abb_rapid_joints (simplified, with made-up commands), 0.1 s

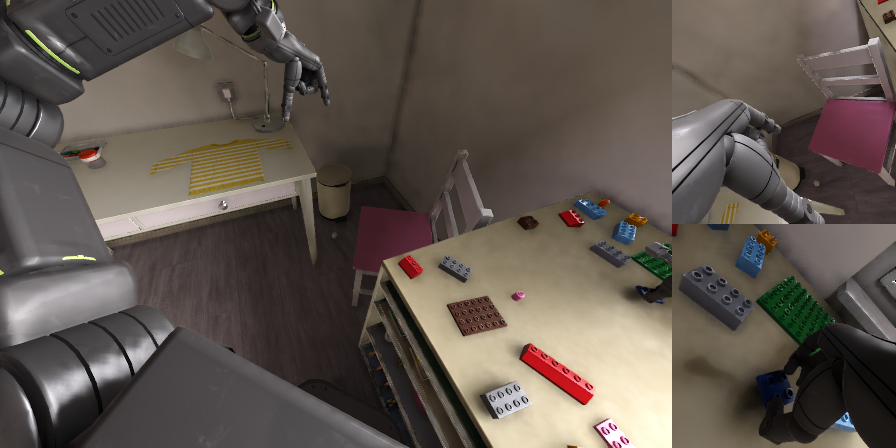R joints 101 66 -120 80 60 -55 74, 577 -515 830, 1 0 -100, 71 -70 1, 16, tips 14 18 91, 14 58 92, 5 37 58, -8 34 52, -18 33 47. L joints 135 60 -107 102 104 -72 19, 510 249 1120, 0 0 -100, -92 39 0, 61, tips 13 11 103, 13 -89 104, 5 -36 63, -8 -34 56, -18 -33 50. Torso joints 621. Base. Head 23 48. Camera 127 30 1289, 61 26 -75, 39 -92 0
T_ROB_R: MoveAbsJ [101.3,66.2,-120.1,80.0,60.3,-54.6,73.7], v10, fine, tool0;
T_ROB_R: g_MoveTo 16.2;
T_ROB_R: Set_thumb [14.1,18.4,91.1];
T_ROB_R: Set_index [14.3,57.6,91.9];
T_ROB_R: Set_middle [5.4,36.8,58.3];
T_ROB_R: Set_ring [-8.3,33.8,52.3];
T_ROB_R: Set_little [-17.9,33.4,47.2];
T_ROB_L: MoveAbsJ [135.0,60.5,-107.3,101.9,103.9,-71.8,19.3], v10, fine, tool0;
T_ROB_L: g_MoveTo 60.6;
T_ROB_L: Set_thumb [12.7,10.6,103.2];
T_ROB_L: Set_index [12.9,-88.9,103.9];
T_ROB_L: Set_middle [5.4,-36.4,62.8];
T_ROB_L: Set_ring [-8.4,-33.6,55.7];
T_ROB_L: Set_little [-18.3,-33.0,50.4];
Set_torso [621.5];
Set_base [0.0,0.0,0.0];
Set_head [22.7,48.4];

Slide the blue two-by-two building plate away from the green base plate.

T_ROB_R: MoveAbsJ [104.2,78.0,-119.9,94.8,58.2,-50.1,60.5], v600, fine, tool0;
T_ROB_R: g_MoveTo 1.6;
T_ROB_R: Set_thumb [14.1,24.9,88.9];
T_ROB_R: Set_index [15.3,49.1,88.9];
T_ROB_R: Set_middle [5.4,36.8,56.6];
T_ROB_R: Set_ring [-8.4,33.8,50.9];
T_ROB_R: Set_little [-17.4,33.8,45.3];
T_ROB_L: g_MoveTo 60.8;
T_ROB_L: Set_thumb [12.6,10.4,103.3];
T_ROB_L: Set_index [13.5,-89.1,104.2];
T_ROB_L: Set_middle [5.3,-36.6,63.3];
T_ROB_L: Set_ring [-8.7,-33.7,56.3];
T_ROB_L: Set_little [-18.0,-32.7,51.0];
